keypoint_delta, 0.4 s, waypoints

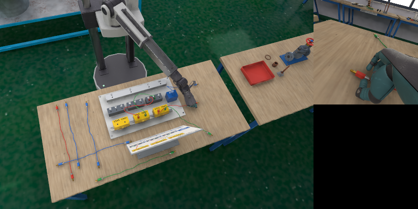R 438 1469 730, 43 90 10, 30 -4 -95, 10, tips 18 27 104, 18 69 106, 7 36 86, -8 31 77, -18 32 68. Base. Camera 2276, 8 90 43, 100 -9 0

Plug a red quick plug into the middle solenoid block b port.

R482479494500500496498500505t500500500i500500500m500500500r500500500l500500503 B500500500
